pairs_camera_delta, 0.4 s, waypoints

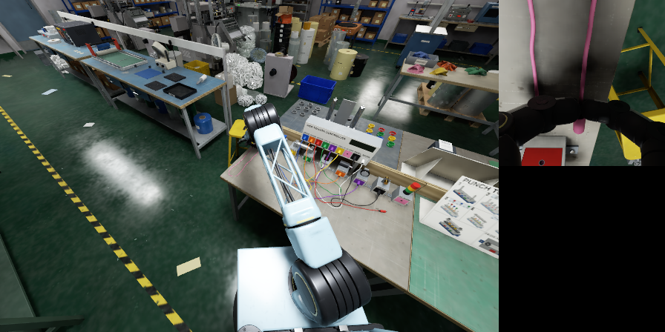R 33 -153 1281, 7 47 88, -84 -45 30, 0, tips 0 -14 157, 30 115 164, 0 9 160, -30 116 164. Base. Camera 901, 0 -65 -76

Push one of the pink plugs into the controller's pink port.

position x=+11 y=-16 z=-90 rotation rx=+0.1 ry=+0.0 rz=-0.1 thumb thumb_x=+0 thumb_y=+2 thumb_z=-1 index index_x=+0 index_y=-12 index_z=+7 middle middle_x=+0 middle_y=-5 middle_z=-2 ring ring_x=+0 ring_y=-12 ring_z=+7 | base forward=+0 left=+0 turn_left=+0.0
